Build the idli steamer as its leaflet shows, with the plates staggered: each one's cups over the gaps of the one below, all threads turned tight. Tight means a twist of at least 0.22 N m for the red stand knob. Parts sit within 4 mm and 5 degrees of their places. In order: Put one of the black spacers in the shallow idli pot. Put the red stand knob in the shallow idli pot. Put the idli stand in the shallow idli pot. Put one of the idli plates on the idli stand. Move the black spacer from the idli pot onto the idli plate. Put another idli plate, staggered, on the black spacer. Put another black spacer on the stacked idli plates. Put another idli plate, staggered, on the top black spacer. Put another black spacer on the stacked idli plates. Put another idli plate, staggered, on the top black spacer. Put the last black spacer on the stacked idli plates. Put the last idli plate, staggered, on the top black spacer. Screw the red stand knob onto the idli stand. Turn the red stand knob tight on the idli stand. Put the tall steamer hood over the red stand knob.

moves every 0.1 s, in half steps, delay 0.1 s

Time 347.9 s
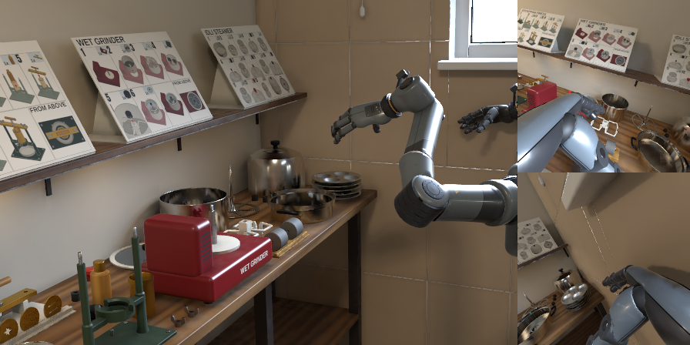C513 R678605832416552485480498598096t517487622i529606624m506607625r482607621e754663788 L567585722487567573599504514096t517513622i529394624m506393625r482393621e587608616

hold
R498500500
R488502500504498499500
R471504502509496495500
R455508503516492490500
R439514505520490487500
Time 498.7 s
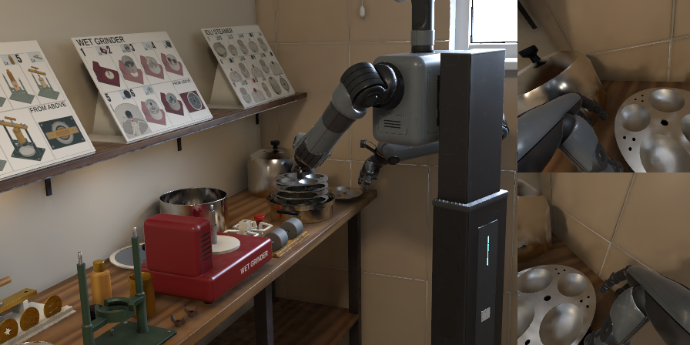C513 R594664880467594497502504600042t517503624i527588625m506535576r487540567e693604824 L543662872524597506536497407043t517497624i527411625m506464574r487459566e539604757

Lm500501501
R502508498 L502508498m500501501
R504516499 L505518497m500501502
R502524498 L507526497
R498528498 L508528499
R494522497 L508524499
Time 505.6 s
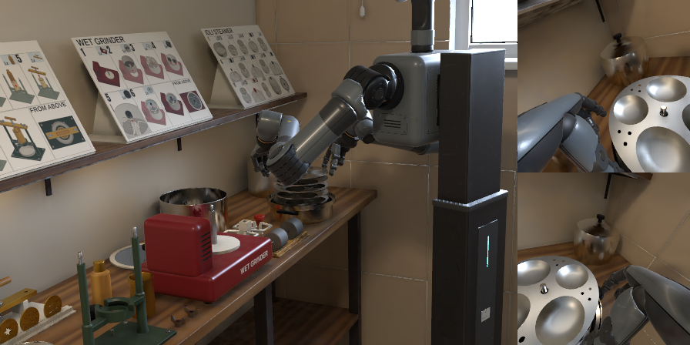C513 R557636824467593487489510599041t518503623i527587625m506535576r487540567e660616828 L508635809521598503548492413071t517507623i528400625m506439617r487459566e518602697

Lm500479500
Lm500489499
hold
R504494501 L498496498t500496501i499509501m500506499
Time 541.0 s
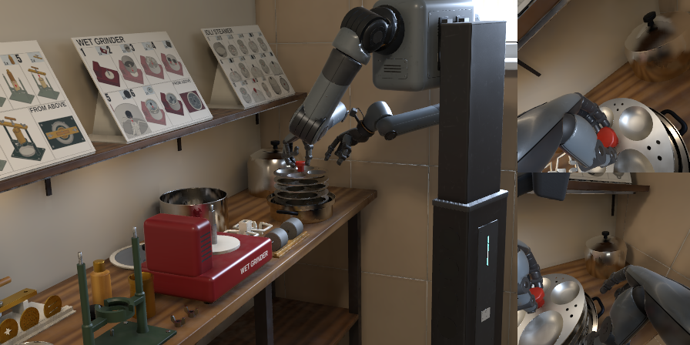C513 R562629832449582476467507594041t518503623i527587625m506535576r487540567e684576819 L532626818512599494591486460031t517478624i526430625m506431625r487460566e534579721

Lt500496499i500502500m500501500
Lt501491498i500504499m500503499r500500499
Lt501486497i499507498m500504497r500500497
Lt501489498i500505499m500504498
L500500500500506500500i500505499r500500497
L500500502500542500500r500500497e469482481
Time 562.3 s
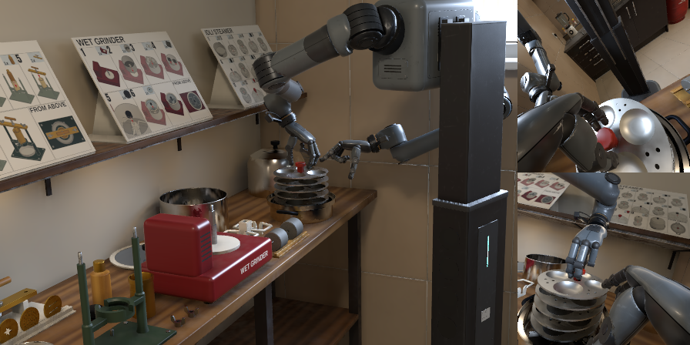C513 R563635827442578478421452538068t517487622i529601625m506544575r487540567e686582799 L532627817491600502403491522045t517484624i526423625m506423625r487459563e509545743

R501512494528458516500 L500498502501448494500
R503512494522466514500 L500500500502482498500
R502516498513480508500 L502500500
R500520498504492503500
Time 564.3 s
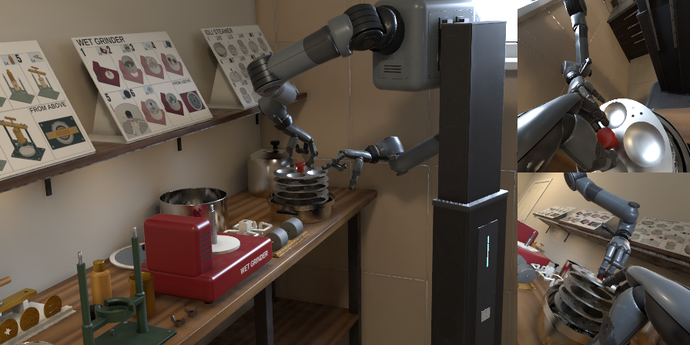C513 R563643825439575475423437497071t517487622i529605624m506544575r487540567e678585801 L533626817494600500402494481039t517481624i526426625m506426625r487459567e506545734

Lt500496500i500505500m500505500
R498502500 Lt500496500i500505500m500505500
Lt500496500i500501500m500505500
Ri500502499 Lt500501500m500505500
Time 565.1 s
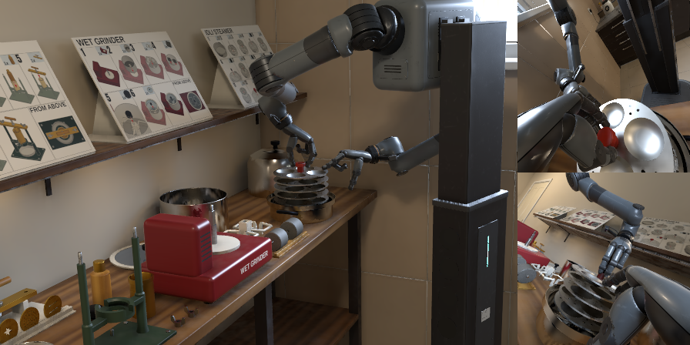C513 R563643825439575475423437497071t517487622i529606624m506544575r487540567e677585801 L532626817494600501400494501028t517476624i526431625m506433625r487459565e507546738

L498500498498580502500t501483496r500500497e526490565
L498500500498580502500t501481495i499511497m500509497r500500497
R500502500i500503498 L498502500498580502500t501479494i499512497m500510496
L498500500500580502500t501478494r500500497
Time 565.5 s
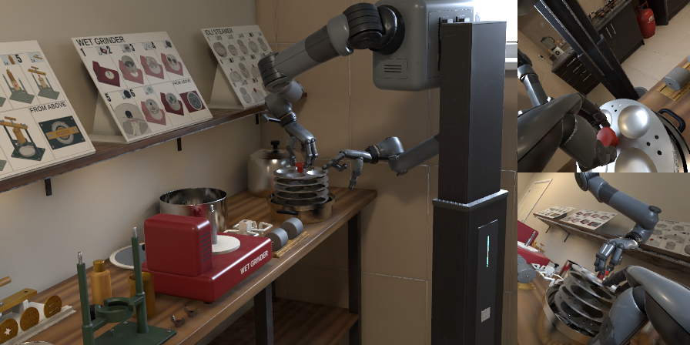C513 R564643825439575475423437497071t517487622i529606623m506544575r487540567e677585801 L532627817496600504419495558027t517476624i525431625m506433625r487459562e513544751

L498500500500580502500t501476492i499513496m500511495
Ri500503498 L498500500500580502500t501475492i499514496r500499497e519484535
L498500502500580502500m500511496
L498500502500580500500r500499498
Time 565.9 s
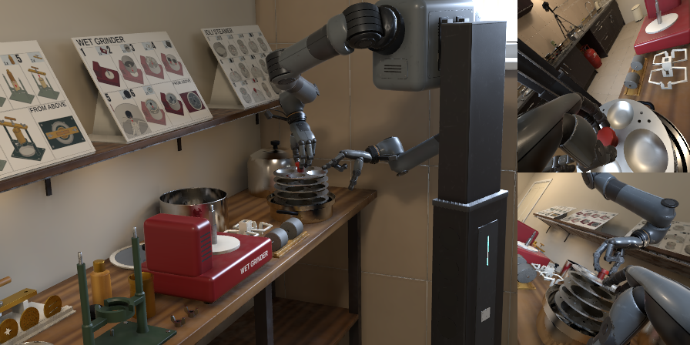C513 R564643825439575475423437497071t517487622i529607623m506544575r487540567e677585801 L532627817498600506466494594027t518476623i525431625m506433624r487459558e518543759

Ri500503498 L498500502500570500500
L498500502500540500500
L500500500500514500500t496476492r500499499
hold
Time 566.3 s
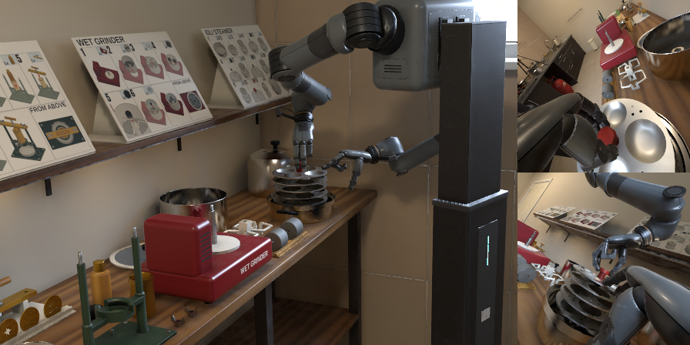C513 R563643825439575475423437497071t517487622i529607623m506544575r487540567e677585801 L532627817501600506506494600026t521475623i526431625m506434624r487458557e520541762

hold
Ri500503498
Lt497488497i500507498m500505498
Lt501500500i500501500m500501500
Lt500501500i500499500m500499500
Lt500501500i500498500m500498500
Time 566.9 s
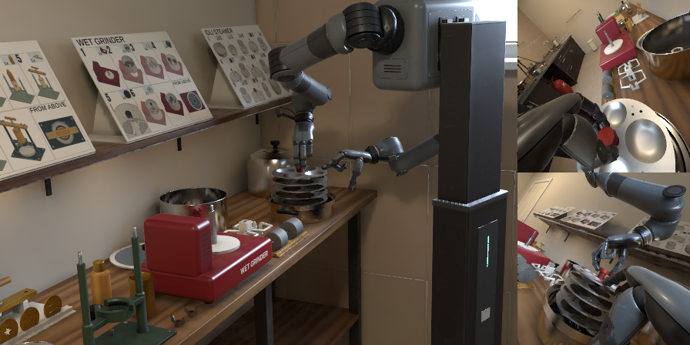C513 R563643825439576475423437497072t517487622i529607623m506544575r487540567e677585801 L532627817501600506506494600028t521477624i526430625m506434624r486457556e520541762

Ri500503498 Lt499501500i500498500m500497500
Lt499502500i500497500m500497500
Lt498508500i501492500m500490500r500501504
Lt497507500i501494500r500501505
Ri500503498 Lt497505500r500501505
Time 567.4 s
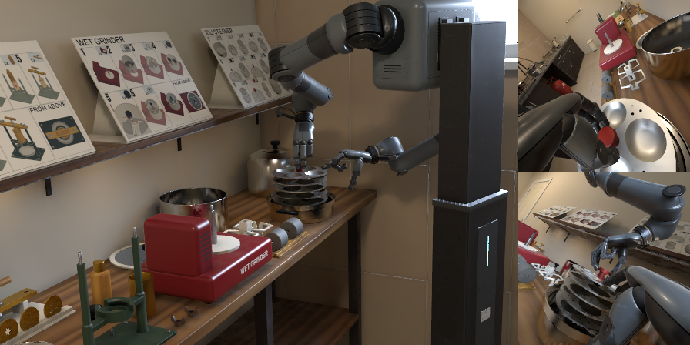C513 R563643825439576475423437497072t517487622i529607623m506544575r487540567e677585801 L532627817501600506506494600036t520480624i526426625m506429624r486458557e520541762

Lt498501500m500497500r500501506
Lr500501505
Lt499499500r500501504
hold
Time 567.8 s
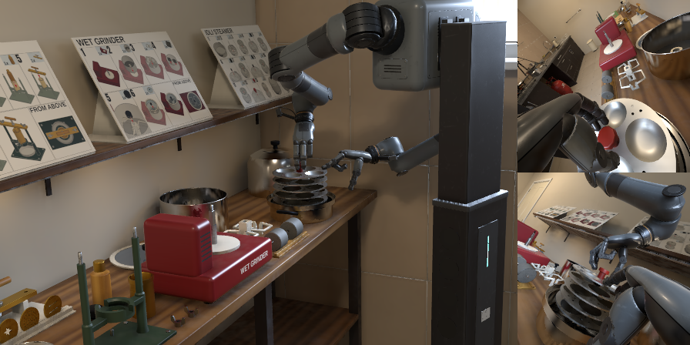C513 R563643825439576475423437497072t517487622i529607623m506544575r487540567e677585801 L532627817501600506506494600046t518485624i526422625m506422624r487459564e520541762

Lr500500501
hold
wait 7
L496500501500464500500
L494502501500430500500
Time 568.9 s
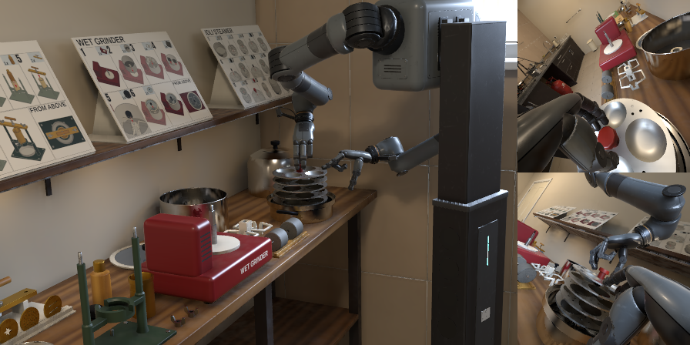C513 R563643825439575475423437497072t517487622i529607623m506544575r487540567e677585801 L532627817501600506503494600046t517484624i526422625m506422624r487459566e520541762

L494502499500418500500e492508487
L498502500500416500500
L500500500502416498500
L500500498502418498500
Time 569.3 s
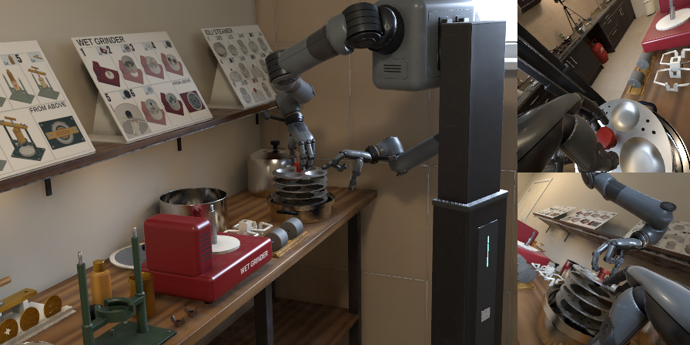C513 R563643825439576475423437497072t517487622i529607623m506544575r487540567e677585801 L531627818497600505444494582046t517484624i526422625m506422624r487459566e518543759

L500498498500418498500e471506453
R500502500 L500500500500418498500
R500504500 L500500500502418500500
R500506500 L500500500502422500500e469500437
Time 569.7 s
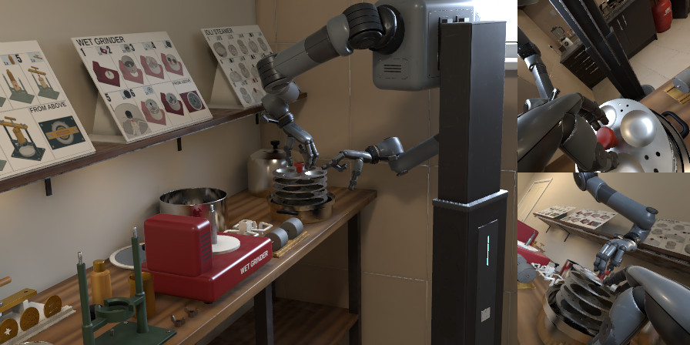C513 R563643825439575475423437497072t517487622i529608623m506544575r487540567e677585801 L531627818495600502406494533046t517484624i526422625m506422624r487459566e512545749

L500498500502452498500
L500500498500484498500
Ri500501499 L502500500
hold
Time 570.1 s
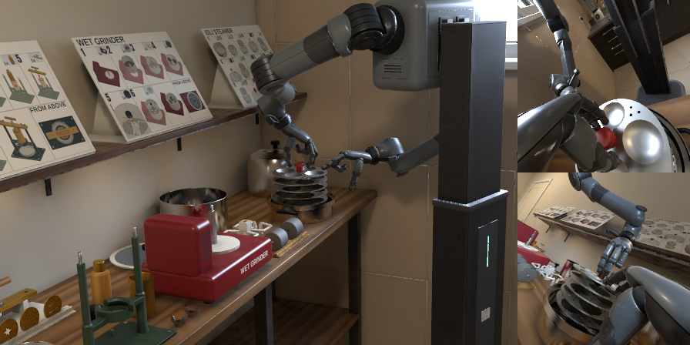C513 R564643825439575475423437497072t517487622i529609622m506544575r487540567e677585801 L531627817494600501400494504046t517484624i526422625m506422624r487459566e508545740

Ri500500499
hold
hold
Ri500500499
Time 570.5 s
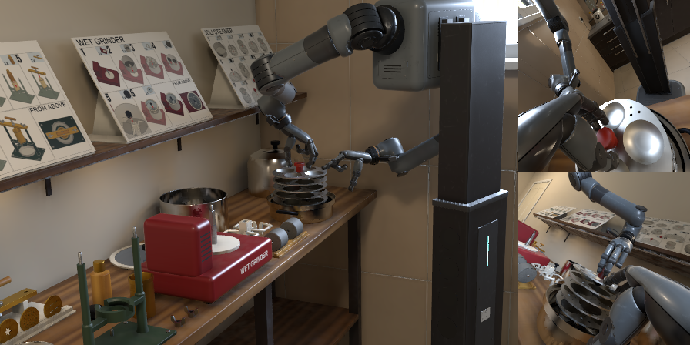C513 R564643825439575475423436497072t517487622i529608622m506544575r487540567e677585801 L532627817495600501400495504046t517484624i526422625m506422624r487459566e508545740

Ri500500499
Ri500500499
Ri500499499 L500500502t500495500i500505500m500505500
L499498504
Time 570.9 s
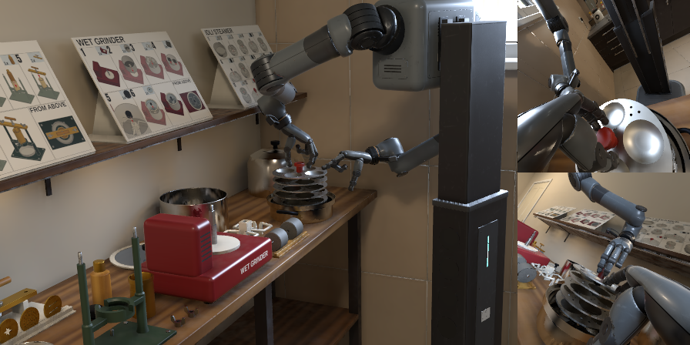C513 R564643825439575475423436497072t517487622i529608622m506544575r487540567e677585801 L532627817495600501400494504046t517484624i526422625m506422624r487459566e508545740

R500504500 Lt500495500i499505500m500505500
R500506500 Lt500496500i499506500m500505500
Ri500499500 Lt500496500i499506500m500505500
Ri500499500 Lt500496500i499506500m500505500
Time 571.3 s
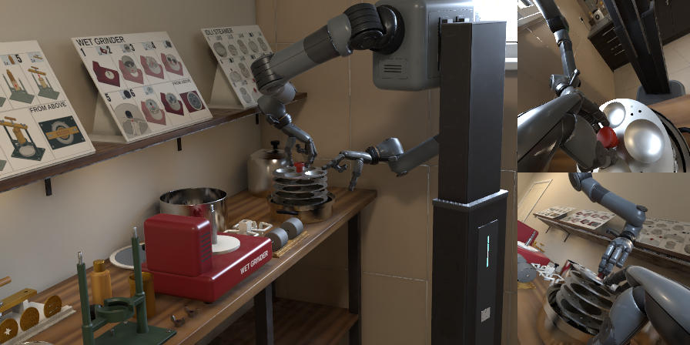C513 R563644825439575475423436497072t517487622i529608622m506544575r487540567e677585801 L532627818495600501400494505033t517479624i526429625m506429624r487459566e509545741

Lt500495500i500501500m500505500
Lt500499499i500503499m500501500
Ri500498500 Lt501488497i499508498m500505498r500500499
Ri500498500 Lt502477493i499514496m500509496r500500497
Ri500498500 L498500500500514500500m500510496
Ri500498500 L500500500500540500500r500500497
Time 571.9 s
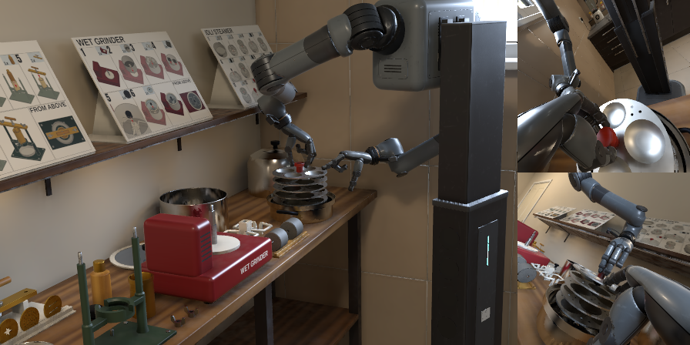C513 R563644825439575475423436497072t517487622i529608622m506544575r487540567e677586801 L532627818495600501400495505028t517476623i526431625m506432624r487459565e509545741

Ri500498500 L500500500500560500500t502476493i499515496m500511496r500500497
Ri500498500 L498500500498566502500t501473491i499517495m500511495
Ri500498500 L498500500498566502500t501470490i499518495m500512495r500500497
Ri500498500 L498500500500566500500t500470490r500500497
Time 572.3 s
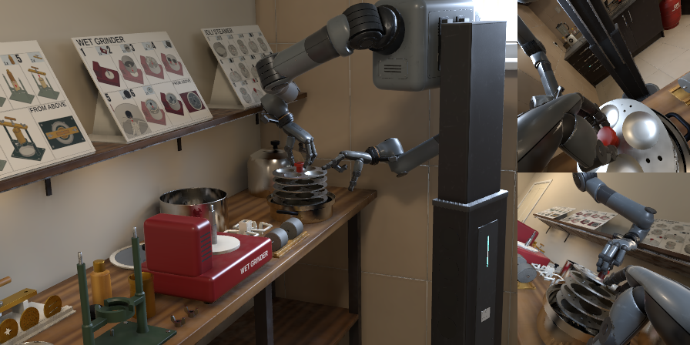C513 R563644825439575475423436497072t517487622i529608623m506544575r487540567e677586801 L532627818496600503409495542027t519475623i526431625m506433624r487459562e513545749

Ri500497500 L498500500500566500500
L498500500500566502500r500499497e521490538
L498500500500566502500
L498500502500566502500
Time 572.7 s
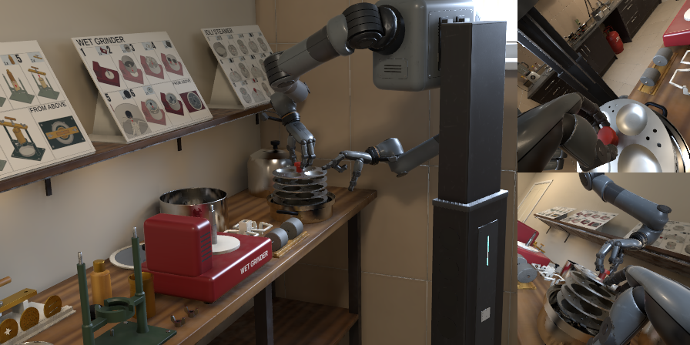C513 R563644825439575475423436497072t517487622i529608623m506544575r487540567e677585801 L532627818498600505440495580026t519475623i526431625m506433624r487459558e518544757

L498500502500564502500r500499499
L498500502500564500500e507486517
L498500502500552500500t499471489
hold
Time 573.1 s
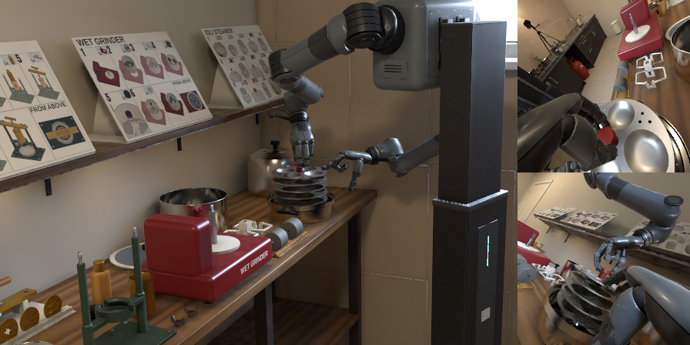C513 R563644825439575475423436497072t517487622i529608623m506544575r487540567e677585801 L531627818500600506484494599026t519475623i526431625m506433624r487458557e520542762

hold
L500500502500502500500
Lt498471490
hold
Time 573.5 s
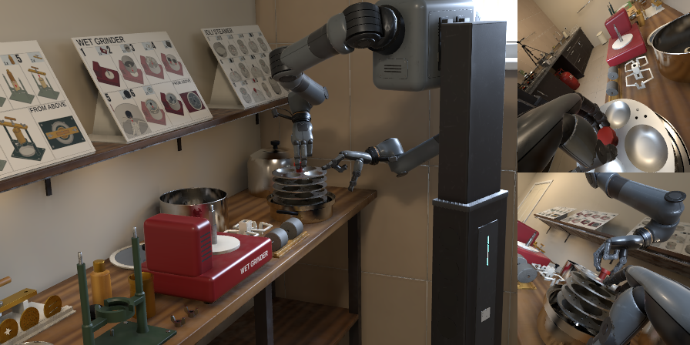C513 R563644825439575475423436497072t517487622i529608623m506544575r487540567e677585801 L531627818500600505494495600026t519475623i526431625m506433624r486458556e521541762

hold
hold
L500500502
hold
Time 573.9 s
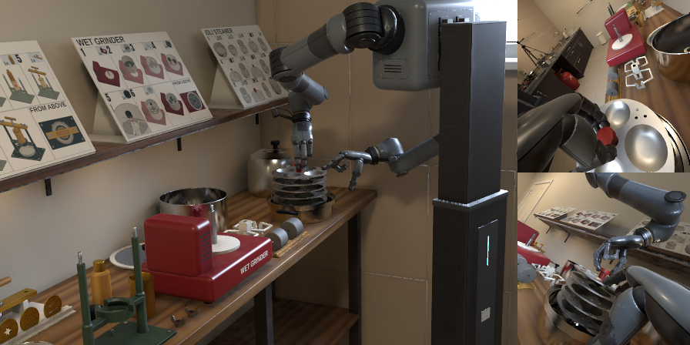C513 R563644825439575475423436497072t517487622i529608623m506544575r487540567e677585801 L531627818500600505495495600026t518475623i526431625m506433624r486458556e521541762

hold
Lt498477493i499515496m500511496
Lt499491498i500506499m500504499
Lt500501500i500499500m500499500
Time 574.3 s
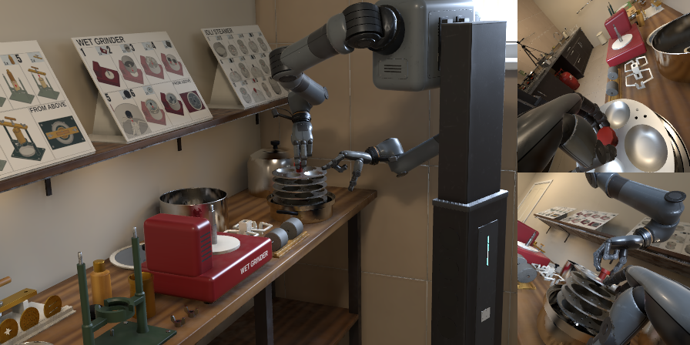C513 R563644825439575475423436497072t517487622i529608623m506544575r487540567e677585801 L531627818500600505495495600027t518475623i526430625m506433624r486458556e521541763

Lt500501500i500499500
Lt500501500i500498500m500498500
Lt500502500i500498500m500498500
Lt500505500i500496500m500495500r500500501
Lt499508500i501492499m500490500r500501505
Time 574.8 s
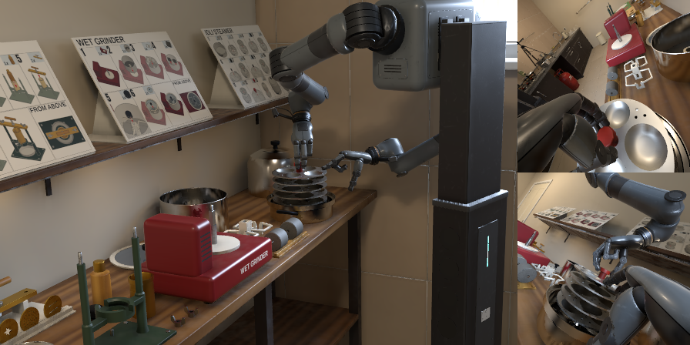C513 R563644825439575475423436497072t517487622i529608623m506544575r487540567e677585801 L531627818500600506495494600033t518478624i526427625m506430624r486458556e521541763

Li501495499m500492500r500503506
Lt499504500m500496500r500502507
Lr500501505
Lr500500504
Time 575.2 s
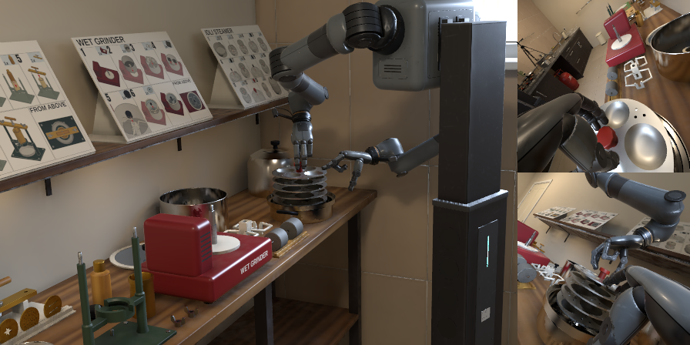C513 R563644825439575475423436497072t517487622i529608623m506544575r487540567e677585801 L531627818500600506495494600047t517485624i526422624m506421624r487460563e521541763

hold
hold
hold
Ri500497500
hold
hold
hold
hold
R500506500
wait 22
Ri500498500
Ri500498500
Ri500498500
Ri500498500
Ri500498500
Ri500498500
Ri500498500
Ri500498500
Ri500498500
Ri500498500
Ri500498500
Ri500498500
Ri500498500
Ri500498500
Ri500498500
Ri500498500
Ri500498500
Ri500498500
Ri500498500
Ri500498500
Ri500498500
Ri500498500
Ri500498500
Ri500498500
Ri500498500
Ri500498500
Ri500498500
Ri500498500
R500502500i500498500 Lt500496500i500503500m500504500
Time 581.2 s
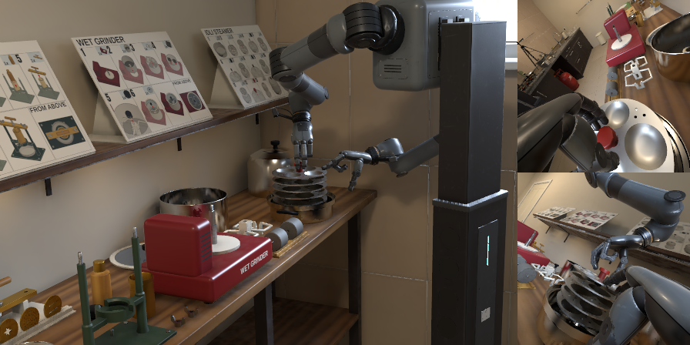C513 R563644825439575475423436497072t517487622i529608623m506544575r487540567e677586801 L531627818500600506495494600047t517485624i526422624m506422624r487460566e521541763

R500490500i500498500 L498502500t500495500i500504500m500505500
R505480497499504496500i500498500 L498504502i500504500
R518484491487518490500 Lt500496500i500504500m500505500
R529494484478532486500 Lt500496500i500504500m500505500
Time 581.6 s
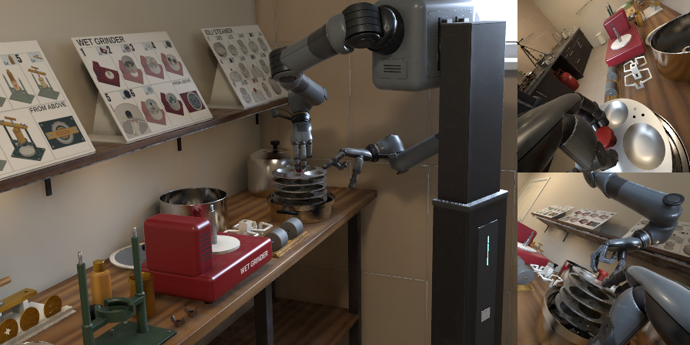C513 R564641825440576475422438501069t517487622i529602625m506544575r487540567e679585801 L531627818500600506495495600038t517481624i526425624m506426624r487460566e521541763

R534502479472542486500 Li500504500m500505500
R529504482468546483500 L500498498500500500500t500496500i500499500m500499500
R515498494469546481500 Lt500496500
R501490506469546481500 Lt500499500i500499500m500501500
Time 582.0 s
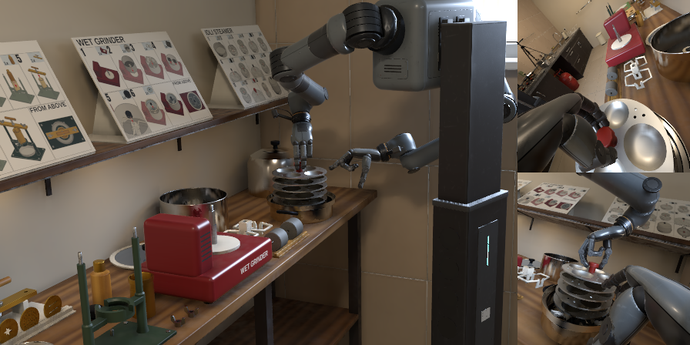C513 R571641821442578477421453538069t517487622i529602625m506544575r487540567e688582790 L531627818500600506495495600033t517477624i526428624m506429625r487460566e521541763

R490480515466548483500 Lt500488497i499507499m500508498r500500499
R483472522468548483500 Lt502478494i499513498m500513496r500500497
R478470525469548481500 L500498500t502477493m500513496
R477472529469546481500 L500496500500498500500t502481494r500500497
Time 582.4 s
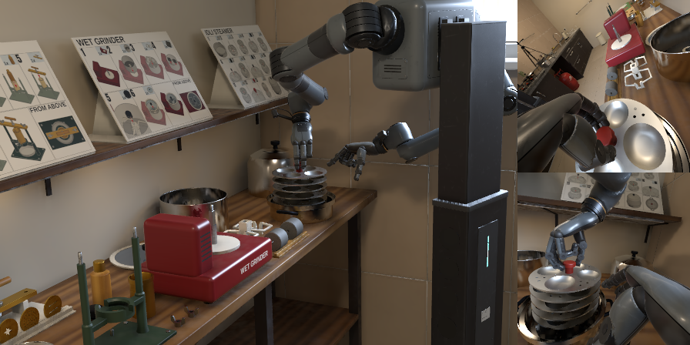C513 R568636825445580478436477574069t517487622i529602625m506544575r487540567e693577801 L531627818500600505495495600028t517474623i526429624m506430624r487460564e521541763

R477472529469546481500 L502496498500492500500r500500497
R478472523471542481500 L505496495500484500500t502479494i499511498m500513496
R484478514480530485500e466508521 L507496491500482500500t503476492i499512497m500514495r500500497
R491486509489518490500 L507496491500484500500t504472490i499513496m500515494r500500497
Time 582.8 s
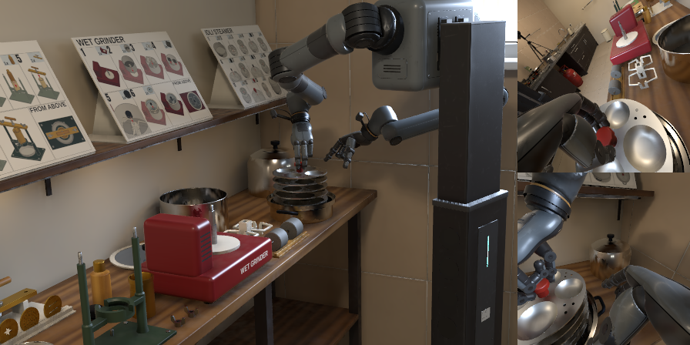C513 R563631830448582476463503593069t517487622i529602625m506544575r487540567e688576815 L531627818500600505487495599027t516475623i526430625m506431625r487460561e521542762

R495494505494508497500
R500498502 Lr500499498
L502500500
L500502502
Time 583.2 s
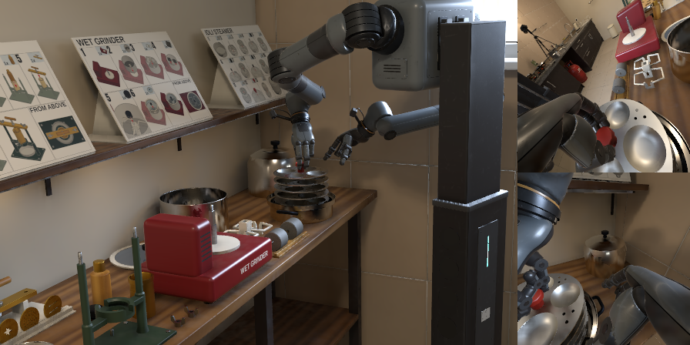C513 R563630831449582476468508594069t517487622i529601625m506544575r487540567e685577816 L532627817500600505482495598027t516474623i526430624m506431625r487459558e520542761

Lr500499499
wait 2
Lt505473491r500499499
hold
Lt503481494i499510498m500511496
Lt501494499i500503500m500503499
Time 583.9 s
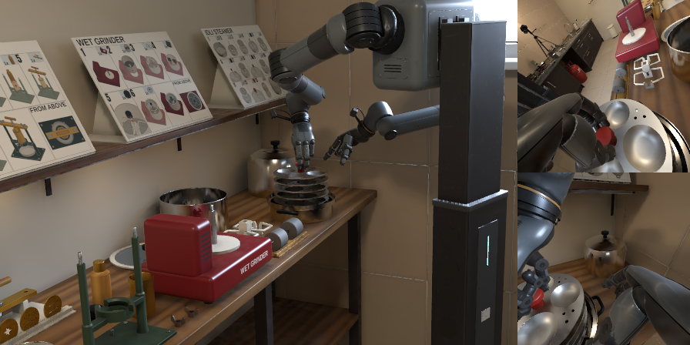C513 R563629831449583476468507594069t517487622i529601625m506544575r487540567e685577816 L532627817500600505483495598029t516475623i526429625m506430625r486457556e520542762

Lt500501500i500499500m500499500r500501501
Lt500501500i500499500m500499500
Lt500502500i500498500m500499500
Lt500502500i500498500m500498500
Lt500508500i501494500m500494500r500500502
Lt501508500i501491500m500492500r500501505
Li501494500m500495499r500502506
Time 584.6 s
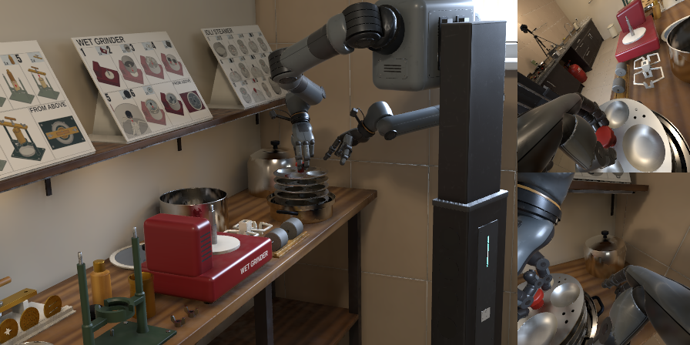C513 R563630831449583476468507594069t517487622i529602625m506544575r487540567e685577816 L532627817500600505482495598039t516480623i526424625m506425625r487459558e520542762

Li500499500r500501506
Li500502500m500501500r500500505
hold
hold
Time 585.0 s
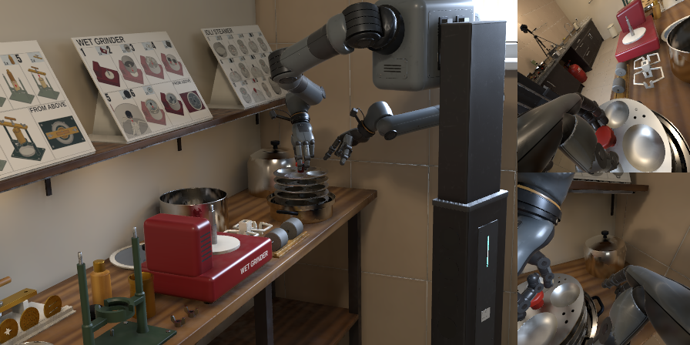C513 R563629831449583476468507594069t517487622i529602625m506544575r487540567e685577816 L532627817500600505482495598046t517484623i526421625m506421624r487460565e520542762

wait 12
Lt500499500i500502500m500502500
Lt500495500i500505500m500505500
L502498498m500505500
Li500505500m500505500
Lt500497500i500505500m500505500
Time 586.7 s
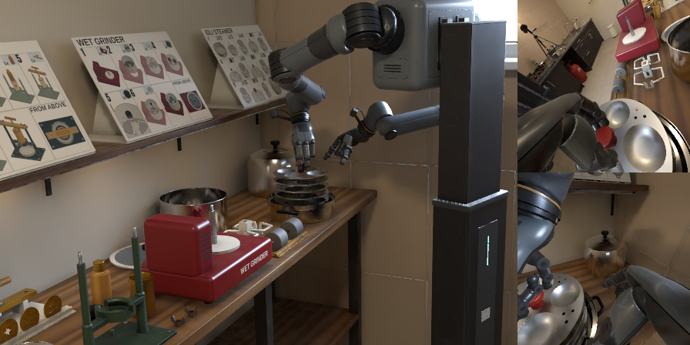C513 R563630831449583476468507594069t517487622i529602625m506544575r487540567e685577816 L532627817500600505482495598038t517481623i526426625m506426625r487460566e520542761

Lt500497500i500505500m500505500
Li500501500m500505500
Lt500497501i500499500m500500499
Lt500497501
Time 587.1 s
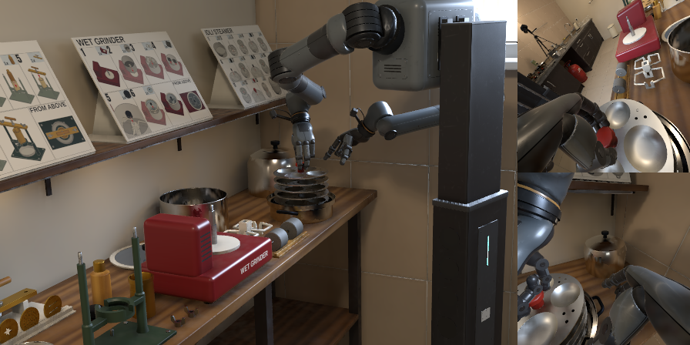C513 R563629831449583476468507594069t517487622i529602625m506544575r487540567e685577816 L532627817500600505482495598032t517478623i526428625m506430625r487460566e520542761

Lt500496500
Lt500495498i500505499m500506499
Lt501487496i499510498m500511497r500500497
Lt502479494i499514497m500515496
Lt502479494i499512497m500513496
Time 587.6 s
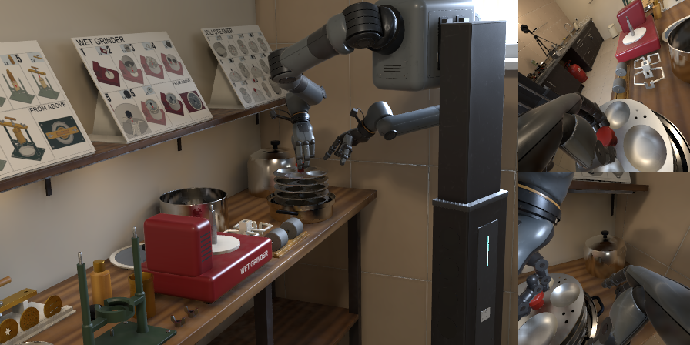C513 R563629831449583476468507594069t517487622i529602625m506544575r487540567e685577816 L532627817500600505482495598028t517475623i526430624m506431624r487460565e520542761

Lt502478494r500500497
L500500502
Lr500500497
Lr500500497
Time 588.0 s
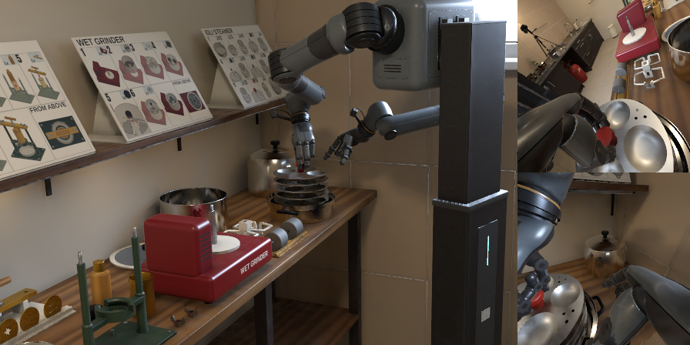C513 R563629831449583476468507594069t517487622i529602625m506544575r487540567e685577816 L532627817500600505482495598027t517475623i526430624m506431624r487459562e520542761

hold
Lr500499497
hold
L500498502
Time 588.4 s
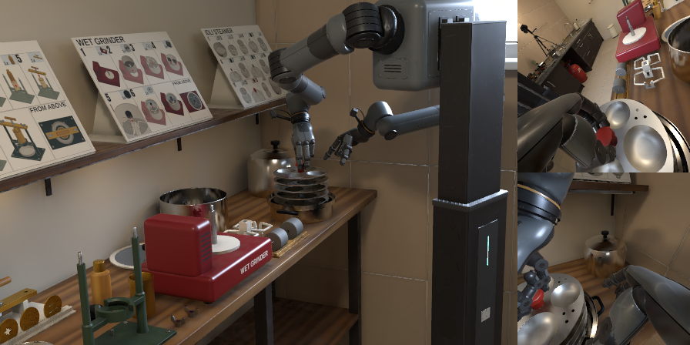C513 R563629831449583476468507594069t517487622i529602625m506544575r487540567e685577816 L532627817500600505482495598027t517475623i526430624m506431624r487459558e520542761

L500496502r500499499
hold
L499496504
L499496504
L499496504
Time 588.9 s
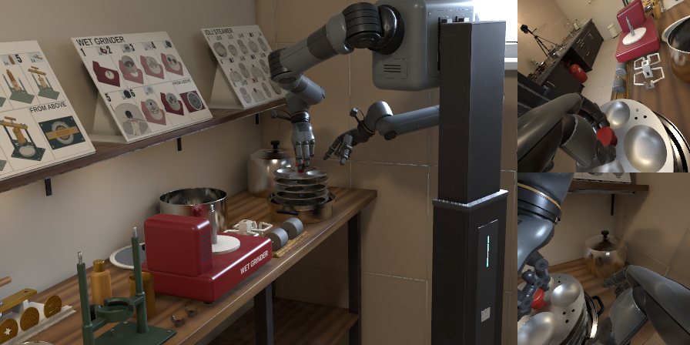C513 R563630831449583476468507594069t517487622i529602625m506544575r487540567e685577816 L532627817500600505482495598027t517475623i526430624m506431625r487458557e520542762

hold
hold
L500498500
L500500500
hold
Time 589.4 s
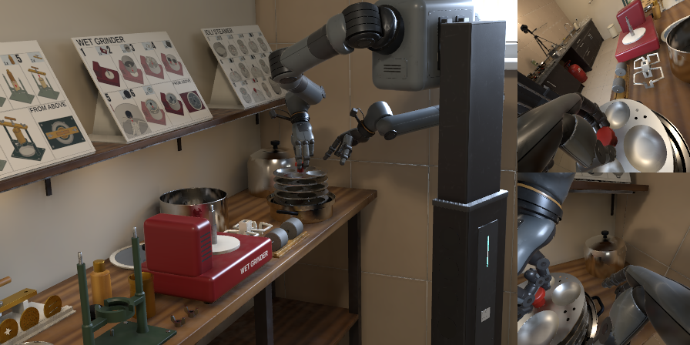C513 R563629831449583476468507594069t517487622i529603625m506544575r487540567e685577816 L532627818500600505482495598027t517475623i526430624m506431625r487458557e521542762

L500500498
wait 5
L500500498
hold
hold
Lt502480494i499510498m500511496r500499499
Lt501491498i500504499m500505499
Lt500501500i500499500m500499500r500501500
Lr500501501
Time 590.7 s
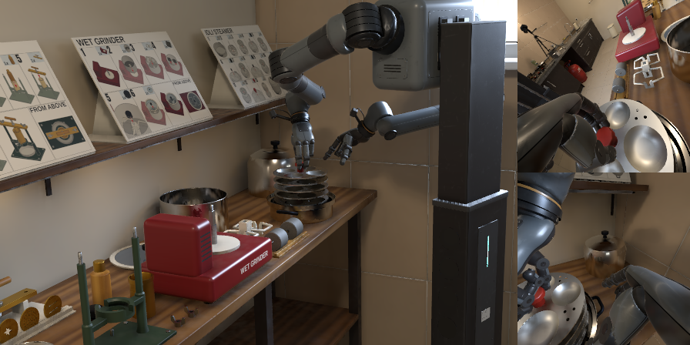C513 R563630831449583476468507594070t517487622i529603624m506544575r487540567e685577816 L532627818500600505482495598030t517477624i526430624m506431625r486458556e520542762

Lt500501500i500498500m500498500
Lt500501500i500498500m500498500
Lt500503500i500496500m500496500
Lt500508500i501493500m500492500r500501504
Li500495500r500502506
Lt500504500r500502506
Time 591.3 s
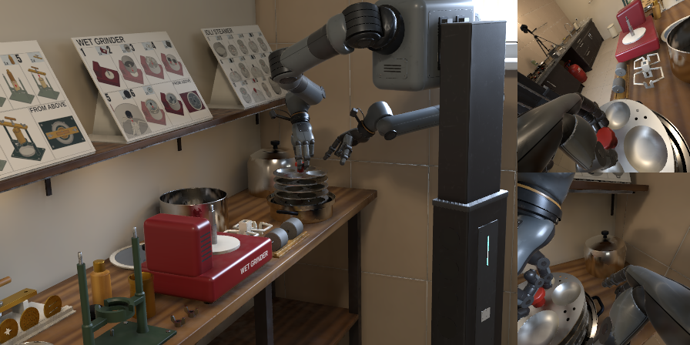C513 R563630831449583476468507594070t517487622i529603624m506544575r487540567e685577816 L532627817500600505482495598041t517482624i526424624m506425625r487459559e520542762

Lr500501506
Lr500500504
hold
hold
